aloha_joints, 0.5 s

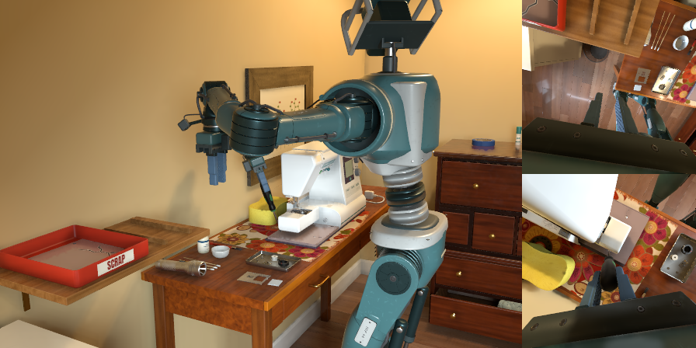R joints 80 25 -93 66 -92 99 2, 511 -192 944, -27 -17 -95, -64 77 4, 25. L joints 91 77 -79 123 97 -99 46, 358 328 1095, 1 0 -100, 1 -100 0, 24. Torso joints 470. Base. Camera -365 1397 1382, 48 -85 -21, -87 -49 -2
[1.585, 1.348, -1.378, 2.139, 1.685, -1.735, 0.808, 0.22, 1.401, 0.429, -1.624, 1.154, -1.608, 1.720, 0.036, 0.23, 0.470, 0.000, 0.000, 0.000]

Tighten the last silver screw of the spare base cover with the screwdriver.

[1.585, 1.347, -1.378, 2.139, 1.685, -1.735, 0.808, 0.23, 1.407, 0.433, -1.617, 1.164, -1.609, 1.731, 0.350, 0.00, 0.470, 0.000, 0.000, 0.000]
